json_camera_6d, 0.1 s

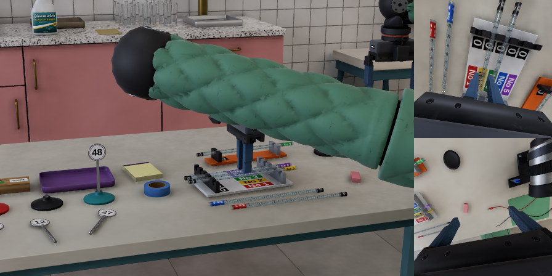R 451 -119 1690, 0 96 28, 97 -7 22, 110. L 88 66 1626, 0 96 29, -37 -27 89, 18. Camera 574, 0 -96 -28
{"right": {"position": [0.451, -0.119, 1.690], "rotation": [-0.232, -0.275, 0.933, 0.973, -0.065, 0.223], "gripper": 0.110}, "left": {"position": [0.088, 0.066, 1.626], "rotation": [-0.928, 0.103, -0.358, -0.373, -0.270, 0.888], "gripper": 0.018}}

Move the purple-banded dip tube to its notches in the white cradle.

{"right": {"position": [0.451, -0.119, 1.691], "rotation": [-0.232, -0.276, 0.933, 0.973, -0.064, 0.223], "gripper": 0.110}, "left": {"position": [0.083, 0.045, 1.633], "rotation": [-0.928, 0.106, -0.357, -0.373, -0.261, 0.891], "gripper": 0.018}}
